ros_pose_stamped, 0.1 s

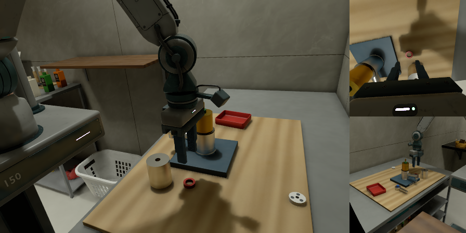R 489 150 105, 0 0 -100, -8 -100 0, 41. Base. Camera 681 -249 392, -43 81 -40, 90 43 -10
pose: {position: {x: 0.4893, y: 0.1500, z: 0.1047}, orientation: {x: -0.999, y: 0.040, z: 0.000, w: 0.002}}
gripper: {position: 0.0409}
base: {forward: 0.0000, left: 0.0000, turn_left: 0.000}

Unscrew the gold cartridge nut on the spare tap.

pose: {position: {x: 0.4890, y: 0.1692, z: 0.1496}, orientation: {x: -0.973, y: 0.230, z: 0.004, w: 0.002}}
gripper: {position: 0.0669}
base: {forward: 0.0001, left: 0.0000, turn_left: 0.000}
